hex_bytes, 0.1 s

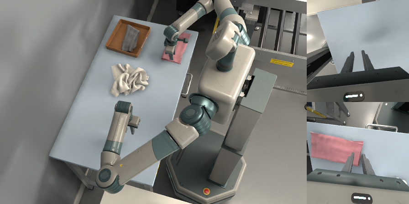R 55 1700 1248, 4 99 12, -31 13 -94, 30. L -192 1618 698, 0 100 0, -96 0 29, 30. Base. Camera 2609, -3 88 47, 100 4 0

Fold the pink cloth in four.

7E27FD841802804814C47800800800800800800C39800800800
